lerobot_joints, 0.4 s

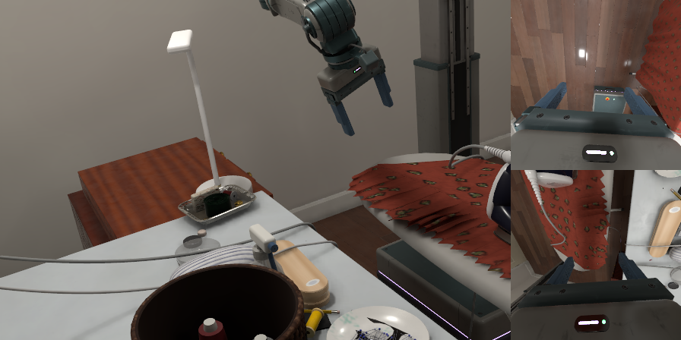R joints 0 74 80 93 -94 -12, 431 -651 1042, -6 33 -94, 2 -94 -33, 85. L joints 48 0 67 0 -115 0, 726 238 1043, 0 0 -100, 0 -100 0, 110. Torso joints 874. Camera 1374 -1265 1435, -85 34 -39, 42 89 -14
{"right_j1.pos": 0.2, "right_j2.pos": 74.3, "right_j3.pos": 79.5, "right_j4.pos": 92.7, "right_j5.pos": -94.2, "right_j6.pos": -11.6, "right_grip.pos": 77, "left_j1.pos": 48.2, "left_j2.pos": 0.0, "left_j3.pos": 67.5, "left_j4.pos": 0.0, "left_j5.pos": -115.5, "left_j6.pos": 0.0, "left_grip.pos": 100, "t1.pos": 873.9}

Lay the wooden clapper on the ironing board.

{"right_j1.pos": -8.6, "right_j2.pos": 73.6, "right_j3.pos": 63.7, "right_j4.pos": 102.9, "right_j5.pos": -78.4, "right_j6.pos": -33.0, "right_grip.pos": 77, "left_j1.pos": 48.2, "left_j2.pos": 0.1, "left_j3.pos": 67.5, "left_j4.pos": 0.0, "left_j5.pos": -115.5, "left_j6.pos": -0.1, "left_grip.pos": 100, "t1.pos": 874.0}
